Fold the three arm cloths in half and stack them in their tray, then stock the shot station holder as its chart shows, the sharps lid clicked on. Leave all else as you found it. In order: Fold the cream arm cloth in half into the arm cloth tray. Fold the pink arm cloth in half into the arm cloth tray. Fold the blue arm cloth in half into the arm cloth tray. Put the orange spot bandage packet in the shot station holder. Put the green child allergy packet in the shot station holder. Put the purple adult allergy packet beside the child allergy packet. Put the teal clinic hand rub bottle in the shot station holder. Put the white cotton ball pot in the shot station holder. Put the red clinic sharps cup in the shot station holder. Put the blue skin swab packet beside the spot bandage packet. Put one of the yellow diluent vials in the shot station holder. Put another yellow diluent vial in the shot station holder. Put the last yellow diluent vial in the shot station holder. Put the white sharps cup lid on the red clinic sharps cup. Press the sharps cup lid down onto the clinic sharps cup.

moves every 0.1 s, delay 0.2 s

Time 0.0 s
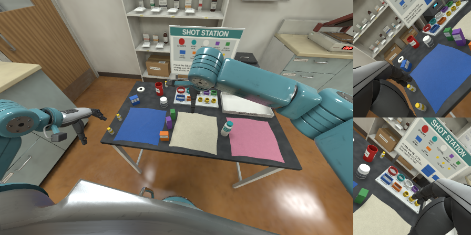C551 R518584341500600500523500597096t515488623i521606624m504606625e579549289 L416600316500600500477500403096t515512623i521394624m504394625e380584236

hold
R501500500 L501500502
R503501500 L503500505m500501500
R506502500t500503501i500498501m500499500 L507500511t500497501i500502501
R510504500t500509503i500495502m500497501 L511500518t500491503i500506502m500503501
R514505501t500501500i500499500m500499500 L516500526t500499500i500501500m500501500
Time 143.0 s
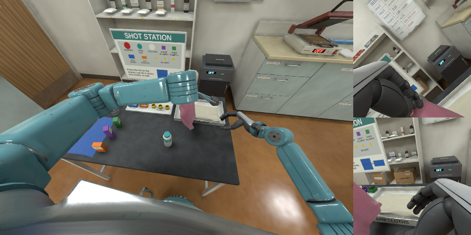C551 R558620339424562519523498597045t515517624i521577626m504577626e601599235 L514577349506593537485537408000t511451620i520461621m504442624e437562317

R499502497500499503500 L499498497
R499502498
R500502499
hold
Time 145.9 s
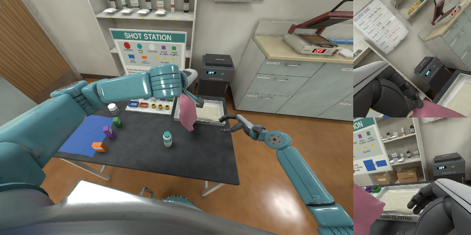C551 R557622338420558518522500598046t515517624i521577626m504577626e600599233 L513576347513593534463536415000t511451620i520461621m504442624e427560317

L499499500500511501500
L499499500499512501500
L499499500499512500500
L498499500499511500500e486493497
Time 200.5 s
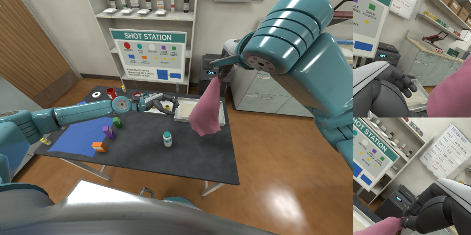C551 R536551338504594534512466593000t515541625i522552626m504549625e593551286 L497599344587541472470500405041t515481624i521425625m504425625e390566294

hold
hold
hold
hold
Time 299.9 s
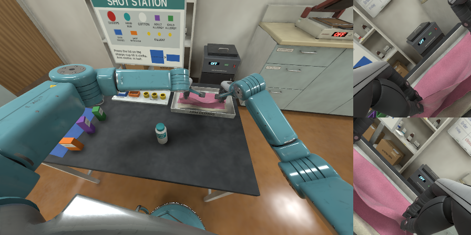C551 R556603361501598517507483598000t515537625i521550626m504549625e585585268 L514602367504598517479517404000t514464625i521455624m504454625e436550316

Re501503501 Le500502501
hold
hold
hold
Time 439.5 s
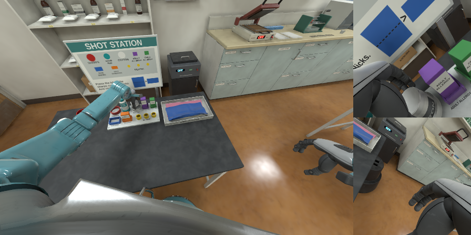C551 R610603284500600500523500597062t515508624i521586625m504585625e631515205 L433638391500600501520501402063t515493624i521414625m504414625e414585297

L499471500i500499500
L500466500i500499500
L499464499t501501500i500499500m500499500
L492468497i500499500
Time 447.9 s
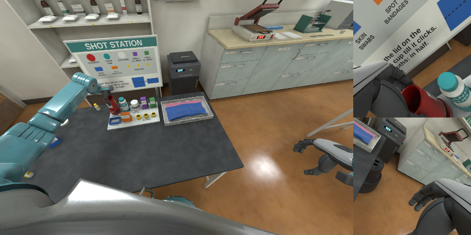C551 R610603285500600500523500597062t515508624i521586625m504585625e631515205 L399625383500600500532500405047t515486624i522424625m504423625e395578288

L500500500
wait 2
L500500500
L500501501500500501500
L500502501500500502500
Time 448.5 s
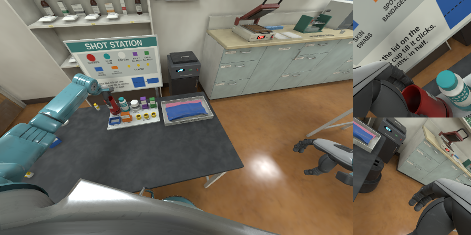C551 R610603285500600500523500597062t515508624i521586625m504585625e631515205 L399626383500600500532500405047t515486624i522424625m504423625e395578288

L501502501
L500502500
L500502500
L500503500
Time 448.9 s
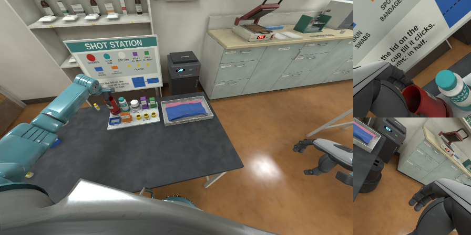C551 R610603285500600500523500597062t515508624i521586625m504585625e631515205 L399626384498600500532500405047t515486624i522424625m504423625e395578288

L500503500
hold
L500502500
L500503500
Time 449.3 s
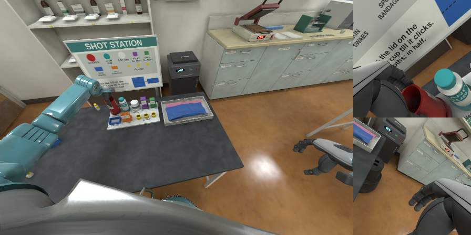C551 R610603285500600500523500597062t515508624i521586625m504585625e631515205 L399627384498600500532500405047t515486624i522424625m504423625e396579288

L500503500
L500503500
L500504500
L500505500
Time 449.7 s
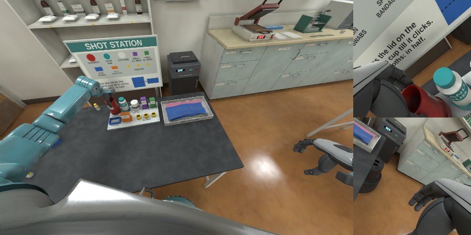C551 R610603285500600500523500597062t515508624i521586625m504585625e631515205 L399628384498600500532500405047t515486624i522424625m504423625e396579288

L500505500
L500505500
Lt502489499i498507499m501504499
L500502499
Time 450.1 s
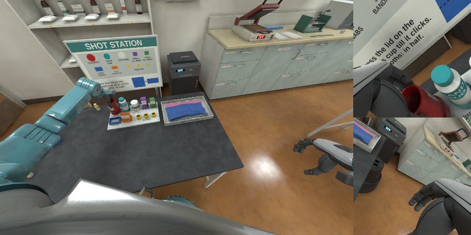C551 R610603285500600500523500597062t515508624i521586625m504585625e631515205 L399630384498600500532500405047t515486624i522424625m504423625e397580288

L500502500
L500503500
hold
L500502500
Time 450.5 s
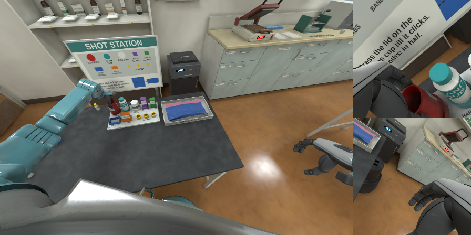C551 R610603285500600500523500597062t515508624i521586625m504585625e631515205 L399632384498600500532500405047t516486624i520423625m505423625e397580288

L500503500
L500500500t500489499i500507499
hold
hold
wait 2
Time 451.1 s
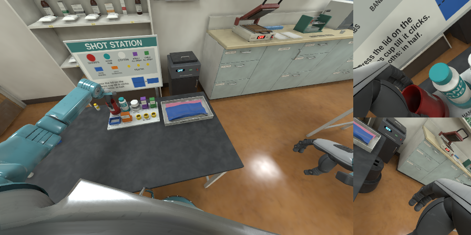C551 R610603285500600500523500597062t515508624i521586625m504585625e631515205 L399632384498600500532500405047t516486624i520423625m505423625e397580289

hold
Lt499490499
Lt500495500i500503500m500502500
Lt500501500i500499500m500499500
hold
Lt500502500i500498500m500498500
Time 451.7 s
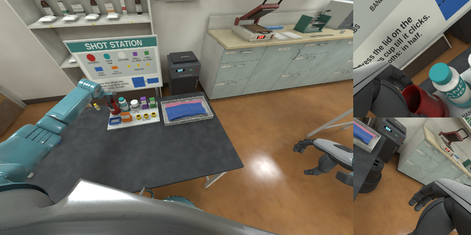C551 R610603285500600500523500597062t515508624i521586625m504585625e631515205 L399632384498600500532500405048t516486625i521423625m505423625e397580289

Lt500502500i500498500m500498500
Lt500504500i500496500m500496500
Lt500508500i500491500m500490500
Lt500506500
hold
Li500498500
hold
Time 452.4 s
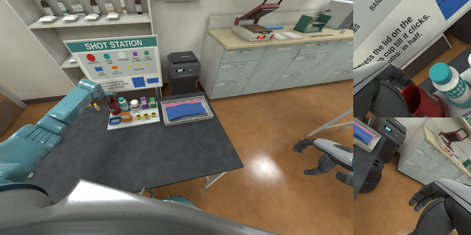C551 R610603285500600500523500597062t515508624i521586625m504585625e631515205 L399632384498600500532500405066t516494625i521414625m504413625e397580288

hold
L500497500
L500494500i500499500m500499500
L500488500
L500483499t500501500i500498500m500499500
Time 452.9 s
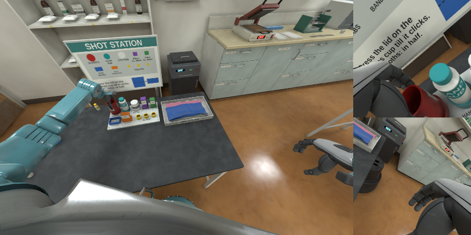C551 R610603285500600500523500597062t515508624i521586625m504585625e631515205 L399631384498600500532500405069t516495625i521412625m504411625e397580288

L498479498
L494478495500499500500i501500500
L487482489500496500500i500501500
L479489482500494500500t500499500m500501500
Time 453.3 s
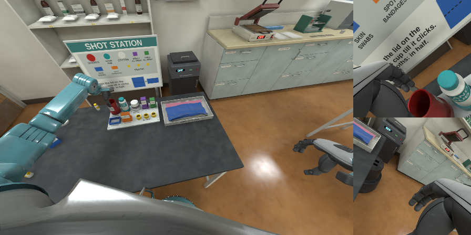C551 R610603285500600500523500597062t515508624i521586625m504585625e631515205 L399624383498600500532500405071t516496625i521410625m504410625e395578288

L473496477500493499500t500496500i500502500
L469500474500493499500t500498500m500502500
L468501472500492500500t500498500i500502500
L467501472500492500500t500494500i500505500m500503500
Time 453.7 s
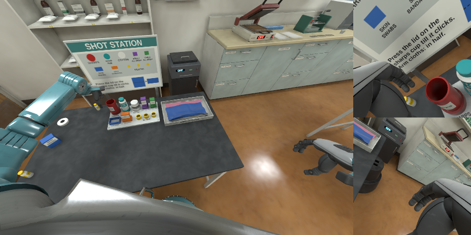C551 R610603285500600500523500597062t515508624i521586625m504585625e631515205 L389620375499600500540500409067t516494625i521412625m504411625e388575282

L468501472499492500500t500499500i500501500m500501500
L467501473499492500500t500495500i500504500m500502500
L468502473500492500500t499502500i500499500m500501500
L468502472500492499500t499501500i500501500
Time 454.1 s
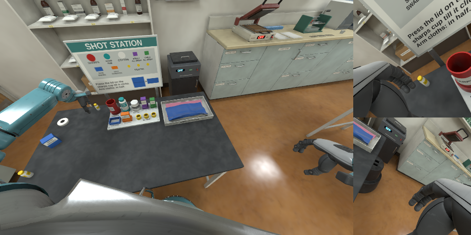C551 R610603285500600500523500597062t515508624i521586625m504585625e631515205 L376620363499600500551500414062t516491625i521415625m504413625e379570271

L468501472500492499500i500499500
L468501472500492500500
L468502472500492501500t500496500i500503500m500502500
L467502472499492500500t500499500i500502500
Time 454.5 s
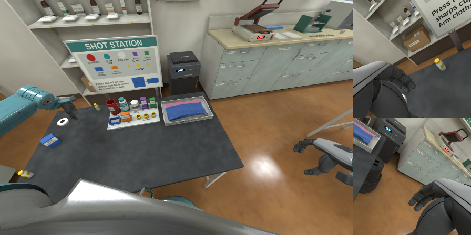C551 R610603285500600500523500597062t515508624i521586625m504585625e631515205 L362621352500600500560500420061t515491625i521415625m504414625e373562261

L467502472499492500500t500498500i500502500
L467502472500491500500t500493500i500504500m500503500e501507479
L468504472500491500500t500499500i500501500m500501500e501506481
L470506474500492500500i500499500m500501500
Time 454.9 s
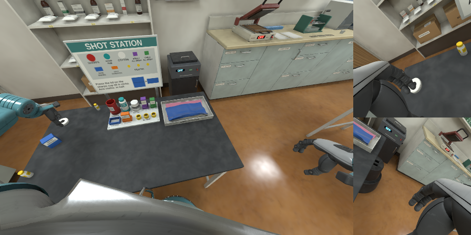C551 R610603285500600500523500597062t515508624i521586625m504585625e631515205 L350621342500600500568500427058t515489625i521417625m505416625e372565251

L474510478499493500500
L479513482499494501500i500499500
L484514485500495501500
L487512489
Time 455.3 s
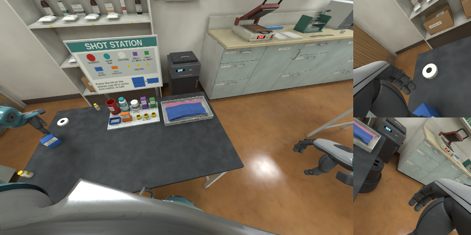C551 R610603285500600500523500597062t515508624i521586625m504585625e631515205 L337624330501600500577499436055t515488625i521418625m505417625e373568244

L491509492500498500500
L495506496500498500500
L498503498
hold
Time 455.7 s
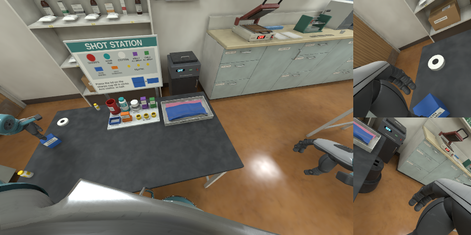C551 R610603285500600500523500597062t515508624i521586625m504585625e631515205 L332629326500600500580500439055t515488625i521418625m505417625e374570242

hold
hold
L500502500
L500504500t500499500
L500509500t500495500i500503500m500502500
